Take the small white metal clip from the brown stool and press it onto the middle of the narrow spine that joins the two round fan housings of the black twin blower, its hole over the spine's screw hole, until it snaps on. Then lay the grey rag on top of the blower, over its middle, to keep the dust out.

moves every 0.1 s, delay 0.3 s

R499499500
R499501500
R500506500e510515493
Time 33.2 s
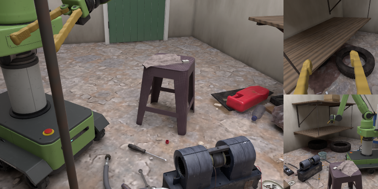C528 R442532374455540420412497548096e420394468

R500510500e509520494
R500508500e508518495
R499502501
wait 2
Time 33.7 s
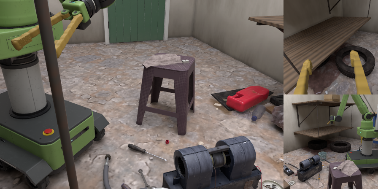C528 R442535374455540420412497548096e420397467

hold
R510503503500499496460
R523508507500498493460
R535513512500497490460
R542516515501496487500
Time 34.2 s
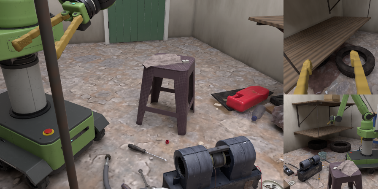C528 R442535374455540420412497548096e420398467

R547518519501496485461
R548518522502496485500
R548518524503496485500
R546517526503496484500
R547517528504496484500
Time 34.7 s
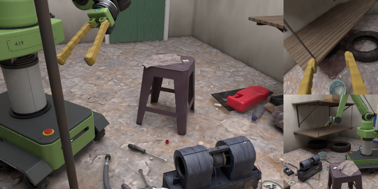C528 R464544382470548418411517543067e427400471

R546516529505497485500
R544516531505497486500
R543516534505497486500
R542515535506498486500
R541515536507498486500
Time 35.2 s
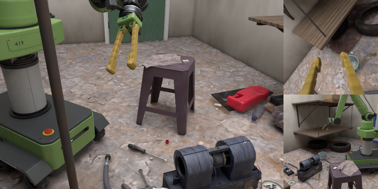C528 R490554397489559420417539539050e435403477

R540515538507498486500
R538514540507498487500
R537514541508498488500
R536513542509499488500
R534512543509499488500
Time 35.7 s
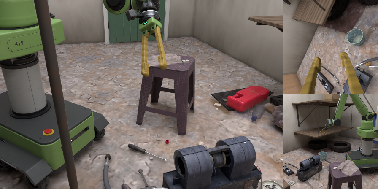C528 R512562416507567426427554542050e443407485

R533512545509499488500
R532512547509500489500
R530512547510500490500
R528511549510500490500
R527510549510500490500
